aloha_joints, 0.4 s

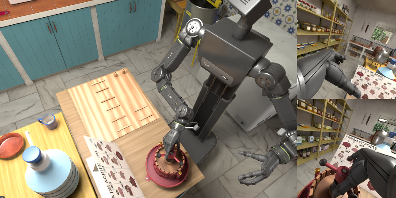R joints 39 8 -66 96 -7 -66 84, 534 116 1025, 29 41 -86, 95 -7 29, 59, tips 12 -11 103, 13 85 105, 5 36 62, -8 34 54, -18 34 49. L joints -1 53 31 125 71 -61 64, 486 345 1277, 49 -73 -49, -86 -49 -12, 81, tips 13 10 103, 18 -89 104, 3 -89 105, -11 -90 102, -24 -88 86. Torso joints 867. Base. Camera 907 260 1960, -44 -39 -81, -73 68 6
[-0.015, 0.918, 0.548, 2.186, 1.232, -1.065, 1.124, 1.00, 0.013, 0.010, 0.103, 0.018, -0.089, 0.104, 0.003, -0.089, 0.105, -0.011, -0.090, 0.102, -0.024, -0.088, 0.086, 0.685, 0.142, -1.150, 1.682, -0.116, -1.158, 1.470, 0.73, 0.012, -0.011, 0.103, 0.013, 0.085, 0.105, 0.005, 0.036, 0.062, -0.008, 0.034, 0.054, -0.018, 0.034, 0.049, 0.867, 0.000, 0.000, 0.000]

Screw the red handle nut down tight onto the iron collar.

[-0.014, 0.918, 0.547, 2.186, 1.231, -1.065, 1.125, 1.00, 0.013, 0.010, 0.103, 0.018, -0.089, 0.104, 0.003, -0.089, 0.105, -0.011, -0.090, 0.102, -0.024, -0.088, 0.086, 0.685, 0.128, -1.188, 1.687, -0.225, -1.197, 1.467, 0.75, 0.012, -0.011, 0.103, 0.013, 0.089, 0.104, 0.005, 0.036, 0.062, -0.008, 0.033, 0.055, -0.018, 0.034, 0.049, 0.867, 0.000, 0.000, 0.000]
